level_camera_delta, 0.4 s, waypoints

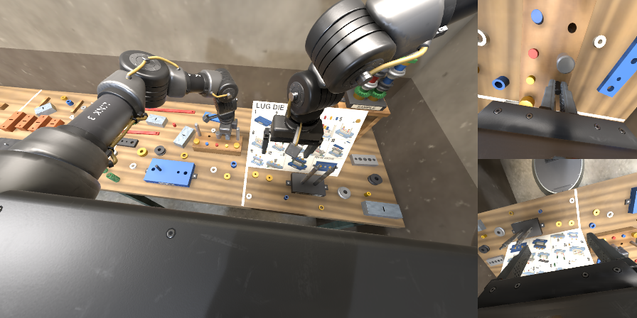R 134 403 246, 0 100 0, -99 0 12, 110. L -52 643 480, 0 100 1, 12 -1 99, 11. Base. Camera 701, 0 88 48, 100 0 0

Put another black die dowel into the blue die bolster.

R500500500 L488426489500500500489
